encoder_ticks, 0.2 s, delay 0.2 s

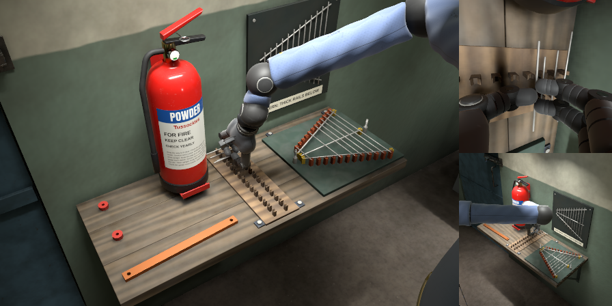R joints 69 74 -94 102 -52 -34 146, 713 -651 41, 37 -27 -89, 72 -52 45, 0, tips 0 -9 158, 15 9 159, -15 9 159. Torso joints 726. Base. Camera 289 333 925, 31 -71 -63, -92 -39 -2
2828,2893,982,3209,1453,1660,3707,0,0,-9,158,15,9,159,-15,9,159,726,0,0,2048

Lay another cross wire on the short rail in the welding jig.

2836,2944,991,3226,1469,1737,3570,0,0,-6,157,15,7,159,-15,7,159,726,0,0,2048
